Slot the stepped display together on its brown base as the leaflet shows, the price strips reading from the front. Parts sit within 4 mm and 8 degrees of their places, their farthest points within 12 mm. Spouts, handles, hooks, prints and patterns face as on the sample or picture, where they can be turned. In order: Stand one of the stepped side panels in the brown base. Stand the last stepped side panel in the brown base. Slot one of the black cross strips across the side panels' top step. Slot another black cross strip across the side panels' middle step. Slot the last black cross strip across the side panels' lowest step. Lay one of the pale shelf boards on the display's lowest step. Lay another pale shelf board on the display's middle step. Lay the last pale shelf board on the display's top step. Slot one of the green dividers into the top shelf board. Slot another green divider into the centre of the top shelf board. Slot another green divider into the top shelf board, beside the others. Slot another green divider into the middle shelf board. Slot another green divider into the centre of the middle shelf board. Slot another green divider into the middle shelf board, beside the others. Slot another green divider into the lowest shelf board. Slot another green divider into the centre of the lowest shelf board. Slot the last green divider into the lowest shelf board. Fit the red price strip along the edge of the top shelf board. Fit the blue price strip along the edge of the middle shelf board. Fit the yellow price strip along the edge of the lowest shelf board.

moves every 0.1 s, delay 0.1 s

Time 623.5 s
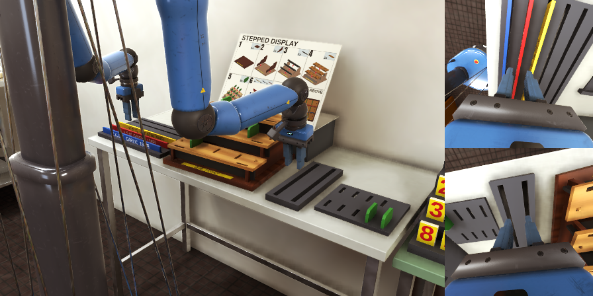C523 R556633534510598514421499561028e484577480 L416636649500600500564500577026e397568571

R542505465500501499500
R542505465
R542506465499501500500
R542506465
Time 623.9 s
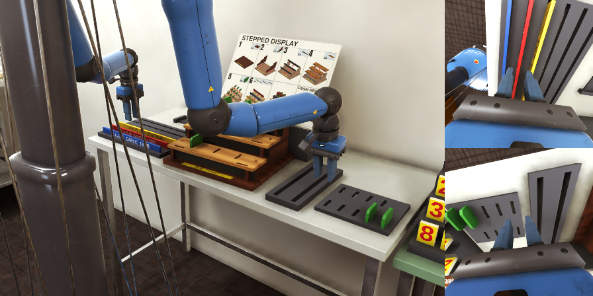C523 R575636520511598514422500562028e494576483 L416636649500600500564500577026e397568571

R540505467
R536504470500501499500
R530504475
R523505480499501500500
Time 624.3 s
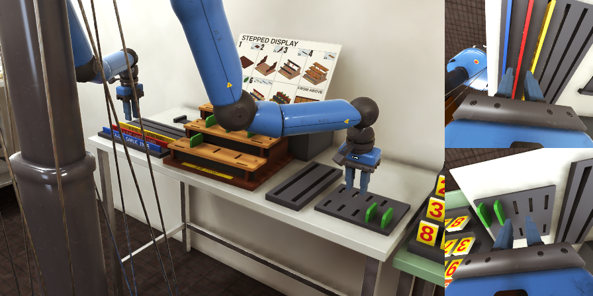C523 R595639504511598514422499563028e511572483 L416636649500600500564500577026e397568571

R514507488
R506509494
R502508498
R501505500
